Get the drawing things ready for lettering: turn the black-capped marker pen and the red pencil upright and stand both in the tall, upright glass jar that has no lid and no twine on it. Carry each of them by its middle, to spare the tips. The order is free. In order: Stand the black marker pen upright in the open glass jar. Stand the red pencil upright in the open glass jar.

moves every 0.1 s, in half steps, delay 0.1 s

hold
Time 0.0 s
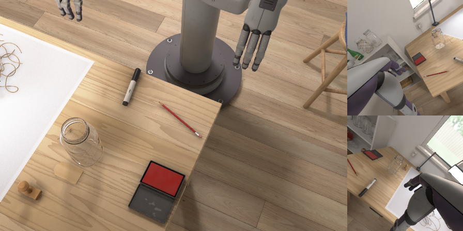C563 R443685433500600500464500407106t516488636i528615637m506616638r482616634 L549673387501600500535499594106t517512636i528385637m505384638r482384634

Lm500501500
Lm500519500r501510502
Lm500542495r504541499
Lm500563476r506568479
Li500501500m500557461r505566459
hold
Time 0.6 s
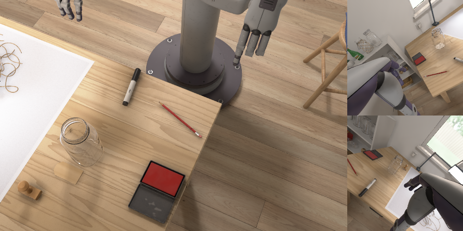C563 R443685433500600500465500407106t516488636i528615637m506616638r482616634 L549673387501600500535499594088t517512636i528385637m505430631r486428631

hold
Lr500505490
Li500501500r500503492
L492504501500502500500t500494501i499509501
L482512504500504500500t500489501i499514501
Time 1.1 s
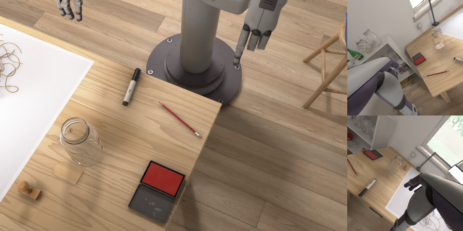C563 R443685433500600500465500407106t516488636i528615637m506616638r482616634 L549673387501600500535499594070t517512636i528387637m505463599r489469590

L459524507503514501500t500487501i499514501
L436534513503526501500t500488500i499512500
L418544516503536501500t500489500i499511500
L407548521502544504500t500489500i499510500
L406550524500548504500t500489500i499511500
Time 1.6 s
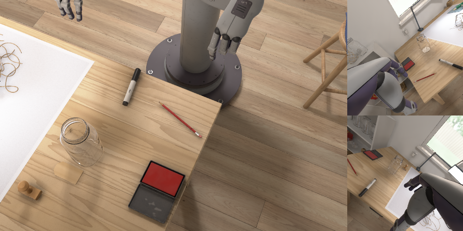C563 R443685433500600500464500407106t516488636i528615637m506616638r482616634 L533682390501600502555498583040t517493637i526409639m506463599r489469588

L406548525498550505500t500490500i499512500
L406548524494548507500t500490500i500506500
L407546523491546508500t500496500
L412546523486544508500t500493499i499511498m500501498r500501498
L413546520484542509500t500499500i500502500m500501500r500501500
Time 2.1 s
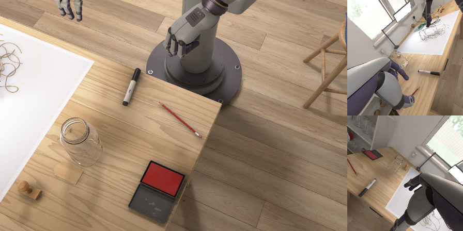C563 R443685433500600500465500407106t516488636i528615637m505616638r482616634 L510694396497600499584503554021t517480637i525420639m505463599r489469588

L420544517482538508500t500497499i500503499
L432542514481530506500t500499500i501496500m500500501r500500501
L438542512479524507500
L438546512474524505500
L439552509470526500500
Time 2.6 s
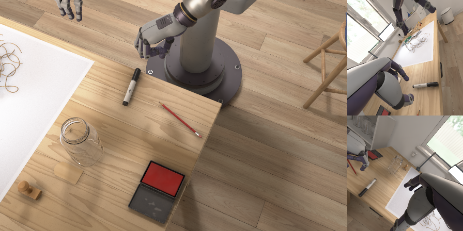C563 R443685433500600500465500407106t516488636i528615637m505616638r482616634 L488706400487598483596516521016t517476637i525423638m505464599r489470588

L441558506468524496500
L447564503465520495500
L457570501465516494500
L470574500465514489500
L480570500471510489500
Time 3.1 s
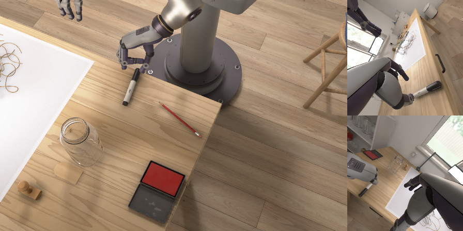C563 R443685433500600500465500407106t516488636i528615637m506616638r482616634 L474723400486589456599514496016t517476637i525422638m506464599r489470588

L489562500481506491500
L496546500489504494500
L499528498
L500512500
hold
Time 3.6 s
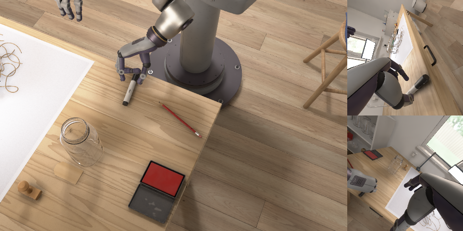C563 R443685433500600500465500407106t516488636i528615637m506616638r482616634 L472736400488583445599507490016t517476637i525422638m506464599r489470588

hold
L500500500
L500502500
L500504500
L498506501500498500500
L498508501
L498508501500498500500
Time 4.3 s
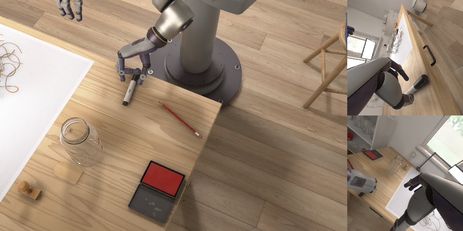C563 R443685433500600500465500407106t516488636i528615637m506616638r482616634 L472737400489583445599508491016t517476637i525422638m505464599r489470588

L498508501500498500500
L498508501500498500500
L500508500500498500500
L500508500
L500510500
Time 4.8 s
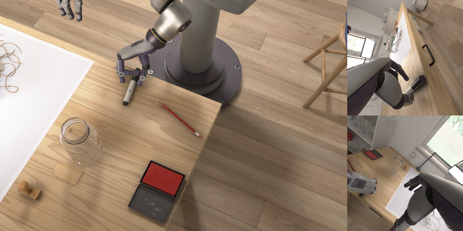C563 R443685433500600500465500407106t516488636i528615637m506616638r482616634 L471739400490583445599508493016t517476637i525422638m506464599r489470588

L500510500
L501510502
L501510502
L500510500
L500500500t501498500i500501500
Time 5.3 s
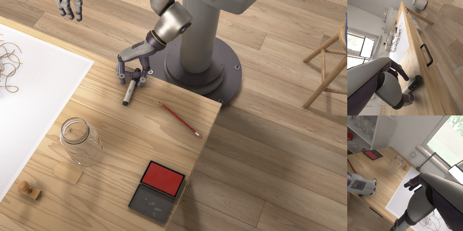C563 R443685433500600500465500407106t516488636i528615637m505616638r482616634 L472741400490583445599508493016t516476637i525422638m505464599r489470588

Lt501493499i500505499m500501497r500500497
Lt501490498i499509498m500502495r500502495
Lt500491498i499509498m500502495r500502495
Lt500494499m500502495r500501495
Lm500502495r500501495
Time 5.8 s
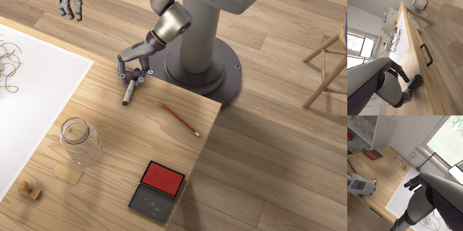C563 R443685433500600500465500407106t516488636i528615637m506616638r482616634 L472741400490583445599508493002t517467635i524431636m506466594r489471584

Lt500511502i501490502m500497506r500498506
Li501489503
Lm500497506
hold
Li500498500
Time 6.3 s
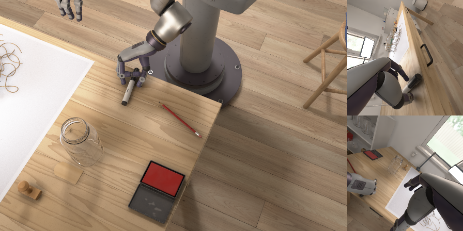C563 R443685433500600500465500407106t516488636i528615637m505616638r482616634 L472741400490583445599508493015t517475636i525423638m506464598r489470588

Lt500498500i500501500
L502500499t500495500i500505500
L504502498
L504502498t500496500i500506500
L504502500t500497500i500506500
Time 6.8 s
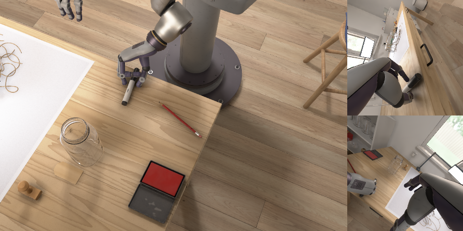C563 R443685433500600500465500407106t516488636i528615637m506616638r482616634 L472741400490583445599508493011t517472637i525426638m505464598r489470588

L504502500t500497500i500506499
Lt500497500i500507499
Lt500496500
Li500504500
Lt500496500i500504500
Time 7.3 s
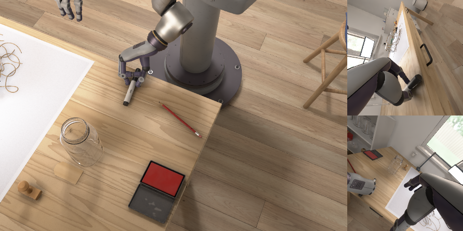C563 R443685433500600500465500407106t516488636i528615637m506616638r482616634 L472741400489583445599508493002t517467637i524433638m505464598r489470588

Lt500496500i500504500
Lt500499500i500501500
Lt500497499i500504498m500500499r500500499
Lt500493498i499508497m500502495r500501496
Lt500492498i499510497r500502495
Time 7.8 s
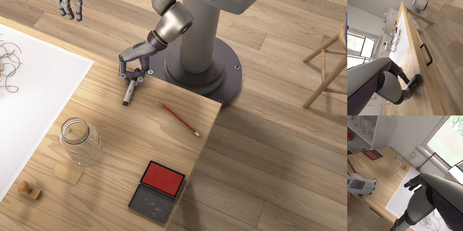C563 R443685433500600500465500406106t516488636i528615637m505616638r482616634 L472741400490583445599508493000t517464637i524435638m505464598r489470588

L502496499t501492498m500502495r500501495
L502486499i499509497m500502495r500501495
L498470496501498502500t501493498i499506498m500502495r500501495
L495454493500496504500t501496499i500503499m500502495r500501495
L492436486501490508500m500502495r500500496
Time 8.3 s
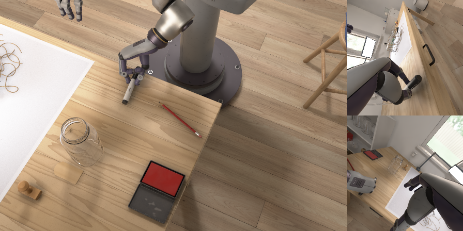C563 R443685433500600500465500407106t516488636i528615637m506616638r482616634 L472737399489583445599509494000t516464637i524437638m505467591r489472579

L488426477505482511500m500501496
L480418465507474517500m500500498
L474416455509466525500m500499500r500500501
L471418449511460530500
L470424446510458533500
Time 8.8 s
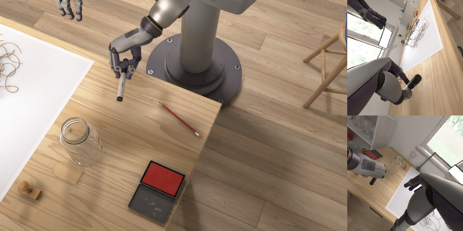C563 R443685433500600500465500407106t516488636i528615637m506616638r482616634 L467716391488584447595525518000t517464637i524436638m505467587r489472577

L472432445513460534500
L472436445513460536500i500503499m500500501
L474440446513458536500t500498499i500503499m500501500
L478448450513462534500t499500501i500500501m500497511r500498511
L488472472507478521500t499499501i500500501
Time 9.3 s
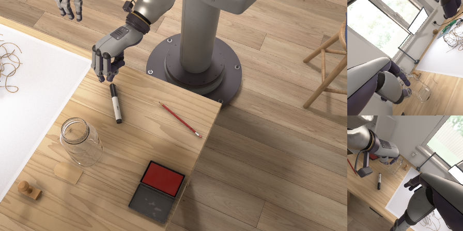C563 R443685433500600500465500407106t516488636i528615637m506616638r482616634 L460699377481586452572545552000t517461636i523441637m506467587r489472577

L497494493t499498501i500501501r500498508
L500500500t499496500i500503500
L500502500500500500500t499501500i500498501
L500510504t499508500i501489501
L500522509500502496500t499513500i502483500
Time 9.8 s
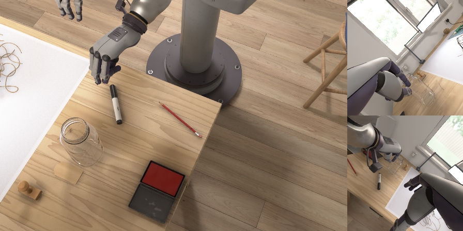C563 R443685433500600500465500407106t516488636i528615637m505616638r482616634 L458696374478585453562550561000t518461637i523440638m506464596r489469588

L500542515496504486500t499513500i501485500
L502558521494506476500
L503562523495508469500
L504560520495510463500t500502500
L502558519494514461500
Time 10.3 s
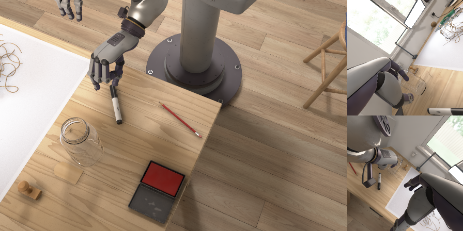C563 R443685433500600500465500407106t516488636i528615637m505616638r482616634 L459708378489587451572541556015t516475637i525423639m505464598r489469588

L499558518497516462500
L496560517497516464500
L495568518498516466500
L495570513500514474500
L497566508499510483500
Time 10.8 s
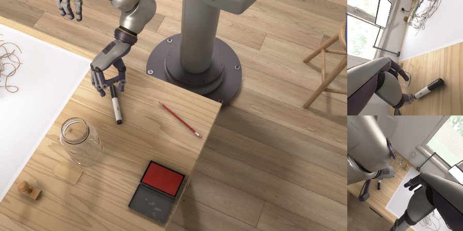C563 R443685433500600500465500407106t516488636i528615637m506616638r482616634 L459726383513584447590513542016t516476637i525423639m505464598r489469588

L499548503
L499530503
L500512500502500499500
L500504500
L500500500500500500500
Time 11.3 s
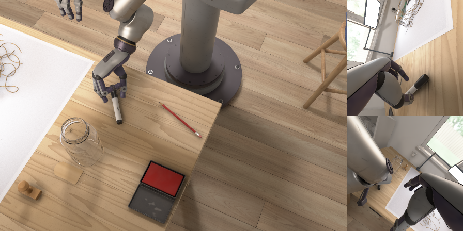C563 R443685433500600500465500407106t516488636i528615637m506616638r482616634 L459735384516583447591507540016t516476637i525423639m506464598r489469588

hold
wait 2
L500502500
L498506501
L498508501500502500500
L498508501
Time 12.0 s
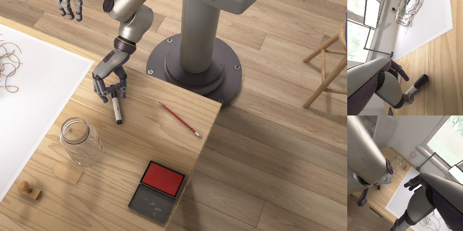C563 R443685433500600500465500407106t516488636i528615637m505616638r482616634 L459736384516583447592507540016t516476637i525423639m505464598r489469588

L498508501
L498508501
L498508501
L500510500
L500510500
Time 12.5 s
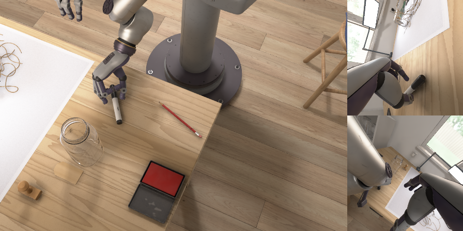C563 R443685433500600500465500407106t516488636i528615637m506616638r482616634 L459738384516583446592508539016t516476637i525423639m505464598r489469588

L500512500
L500510500
L500508500
L500510500
L500500500
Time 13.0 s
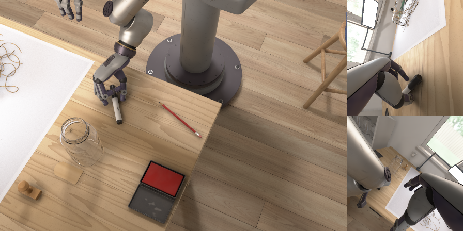C563 R443685433500600500465500407106t516488636i528615637m506616638r482616634 L459741384516583446592508539016t516476637i525423639m506464598r489469588

Li500498500
hold
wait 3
L501500502t500498500i500502500
L502500504t500494500i499506500
hold
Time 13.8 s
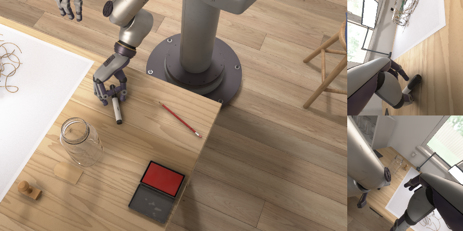C563 R443685433500600500465500407106t516488636i528615637m506616638r482616634 L459741384516583446592508539017t516476637i525422638m506464598r489469588

Lt500495500i499506500
L500502500t500495500i499506500
Lt500495500i499507500
Lt500495500i499507500
Lt500495500i499508499
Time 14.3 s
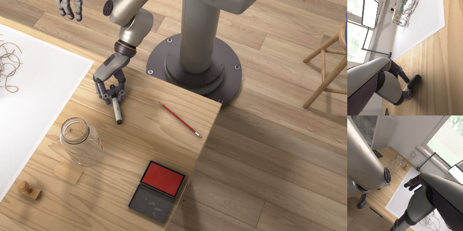C563 R443685433500600500465500407106t516488636i528615637m506616638r482616634 L459741385516583446592508539003t516467637i524431639m506464598r489469588

Lt500495500i499508499
Lt500498499i500504499
Lt501494498i500507498m500501498r500500498
Lt501490497i499511496m500502495r500502495
Lt501489497m500502495
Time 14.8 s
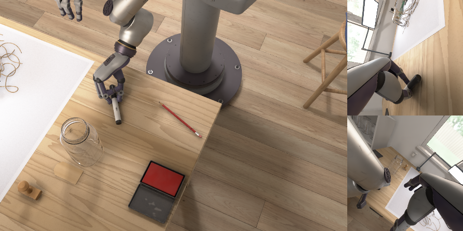C563 R443685433500600500465500407106t516488636i528615637m506616638r482616634 L459741385516583446592508539000t516465637i524436639m505464598r489469588

L502502499t501489497i499511496m500502495r500501495
L503494501m500502495r500501495
L503484503m500502495r500501495
L505468507t501492498i499508497m500502495r500501495
L508454508501500502500t501494499i499505499m500502495r500501495
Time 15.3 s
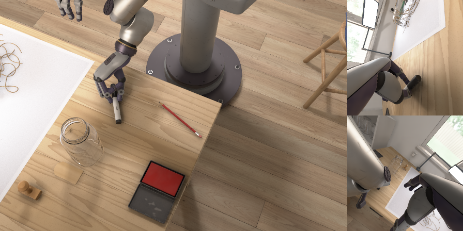C563 R443685433500600500465500407106t516488636i528615637m506616638r482616634 L459739385516583446592508539000t516464637i523437639m506466592r489472579

L511436510502496504500m500501495r500499497
L512422512505492507500r500499500
L511408510507484512500i499507497m500500498
L509402507512478519500t501493498i499508497
L504404500517472525500t501492498i499508497m500501498r500500499
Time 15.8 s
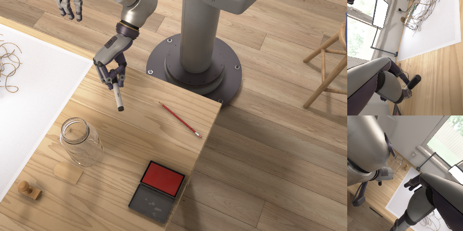C563 R443685433500600500465500406106t516488636i528615637m505616638r482616634 L462721388514585450588512545000t516464637i523436639m505467587r489471576

L497412493519468529500t501490497i499509497m500501496r500500497
L489424485522468532500t502489497i499510497m500501495r500500496
L485432480523468534500t502491497i499509497m500501495
L481438476522466536500t502490497i499510496m500500496r500500498
L477442473522466536500t502489497i499511496m500500496
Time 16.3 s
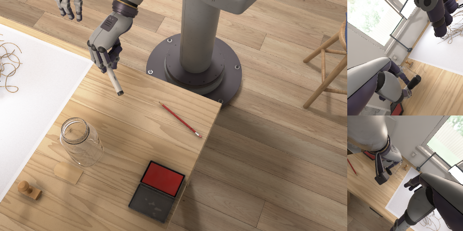C563 R443685433500600500465500407106t516488636i528615637m506616638r482616634 L460698386501595469567522571000t516464637i523437639m505468583r489471572

L477446466523468538500r500501499
L477450462523470538500t502490497
L477452458523468538500
L476454456522468541500
L477460453522470541500
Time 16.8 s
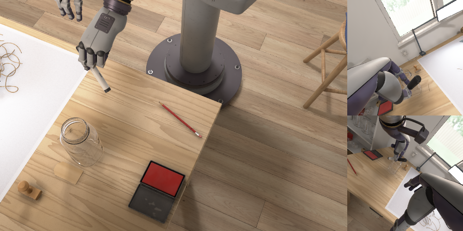C563 R443685433500600500465500407106t516488636i528615637m506616638r482616634 L452684378474596487533521592000t515464637i523437639m506468579r489472571

L480462448522470541500
L482464444520468541500
L483470442520468541500
L489478439519470540500
L492484436518470540500
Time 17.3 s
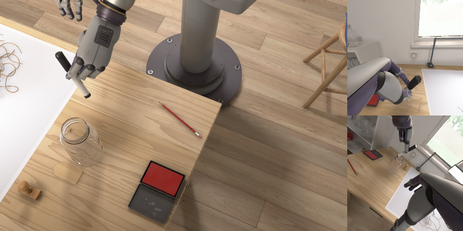C563 R443685433500600500465500407106t516488636i528615637m505616638r482616634 L445673364443582493498507600000t515464637i523437639m505468579r489472571

L495496434518470540500
L498512435516472537500t503489497m500500499r500500499
L503528446513476529500
L501540462509484520500
L501536478505490511500t503491498i499509497
